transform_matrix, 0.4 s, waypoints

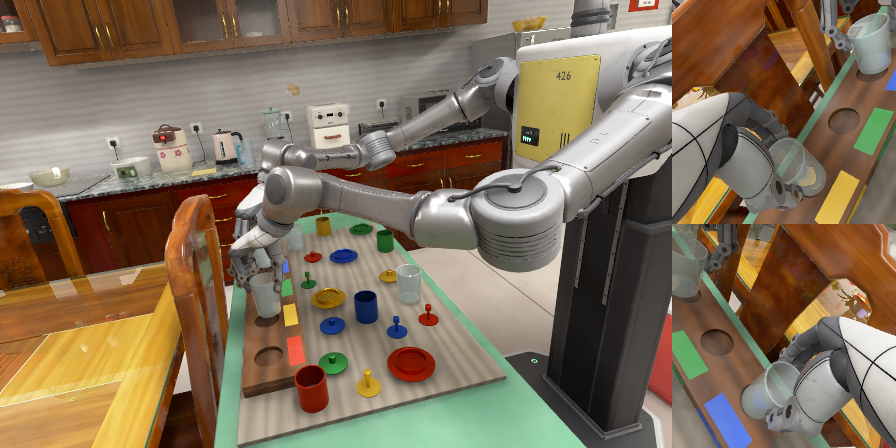R 794 -182 115, -1 0 -100, 90 43 -1, 45, tips 13 18 134, 26 80 135, 7 79 135, -11 46 60. L 791 45 117, 0 0 -100, -87 49 0, 46, tips 13 -18 134, 26 -81 136, 7 -80 135, -11 -46 60. Base. Camera 732 712 485, -14 -92 -37, -97 20 -11
right matrix: -0.435 0.900 -0.010 0.794 0.901 0.435 -0.002 -0.182 0.003 -0.010 -1.000 0.115; gripper: 0.045; thumb: 0.013 0.018 0.134; index: 0.026 0.080 0.135; middle: 0.007 0.079 0.135; ring: -0.011 0.046 0.060
left matrix: -0.491 -0.871 -0.004 0.791 -0.871 0.491 -0.004 0.045 0.006 0.002 -1.000 0.117; gripper: 0.046; thumb: 0.013 -0.018 0.134; index: 0.026 -0.081 0.136; middle: 0.007 -0.080 0.135; ring: -0.011 -0.046 0.060
base: 0.000 0.000 0.000

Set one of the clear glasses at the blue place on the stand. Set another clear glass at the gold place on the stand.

right matrix: -0.441 0.897 0.000 0.799 0.897 0.441 0.004 -0.179 0.003 0.002 -1.000 0.111; gripper: 0.031; thumb: 0.014 0.032 0.132; index: 0.025 0.073 0.134; middle: 0.007 0.073 0.134; ring: -0.011 0.045 0.061
left matrix: -0.490 -0.872 0.003 0.799 -0.872 0.490 -0.002 0.051 0.000 -0.003 -1.000 0.114; gripper: 0.031; thumb: 0.014 -0.031 0.132; index: 0.025 -0.072 0.134; middle: 0.007 -0.073 0.134
